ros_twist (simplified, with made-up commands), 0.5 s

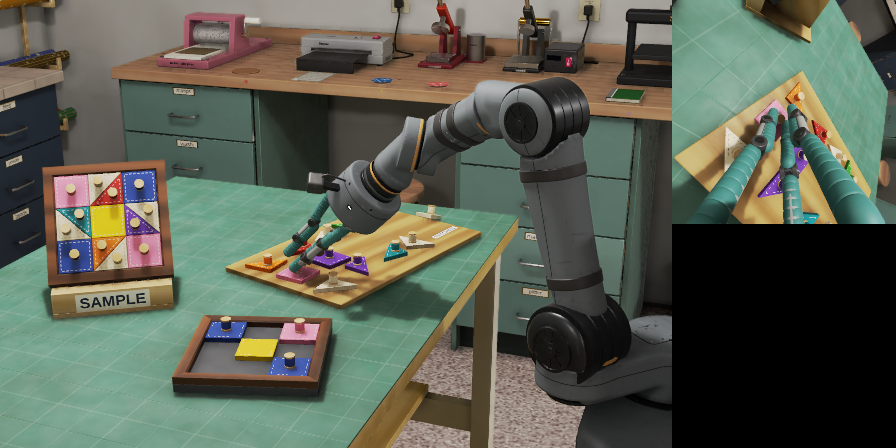R 640 -44 44, 71 -6 -70, 70 -6 71, 18. Camera 7 1317 641, 36 -87 -34, -93 -38 -2

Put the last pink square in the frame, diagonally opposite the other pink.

twist: {linear: {x: 0.000, y: 0.002, z: 0.023}, angular: {x: 0.00, y: 0.00, z: 0.00}}
gripper: {position: 0.000}
